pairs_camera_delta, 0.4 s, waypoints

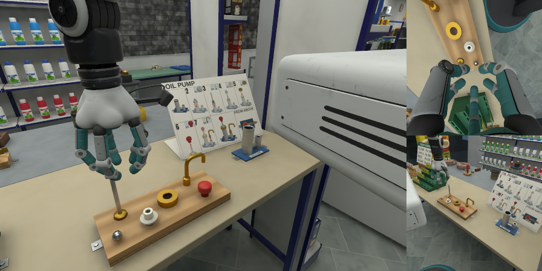R -157 55 402, 3 91 42, -57 36 -74, 39, tips 0 -27 146, 26 -8 146, 16 22 146, -16 22 146, -26 -8 146. Camera 420, -1 -91 -42

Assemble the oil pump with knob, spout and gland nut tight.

position x=-29 y=+101 z=+27 rotation rx=-0.1 ry=-2.4 rz=-0.5 grip=+1 thumb thumb_x=+0 thumb_y=+0 thumb_z=+0 index index_x=+1 index_y=+0 index_z=+0 middle middle_x=+0 middle_y=+0 middle_z=+0 ring ring_x=+0 ring_y=+0 ring_z=+0 little little_x=-1 little_y=+0 little_z=+0
